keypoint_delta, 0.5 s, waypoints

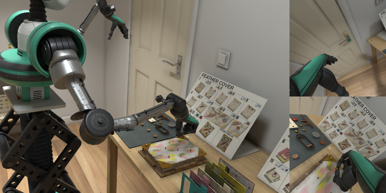R 206 581 992, -1 100 -1, 72 1 70, 1, tips 18 35 106, 19 57 109, 7 45 62, -10 43 56, -22 42 51. L -141 268 1569, 0 100 0, -81 0 -58, 96, tips 15 12 123, 21 -106 124, 4 -106 125, -13 -107 122, -28 -104 102. Base. Camera 651, 2 38 93, 100 -7 0

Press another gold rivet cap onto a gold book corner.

R582503454505500503499499497t502516491i502484489m500499500r500500500l501499501 L500500500 B500500500
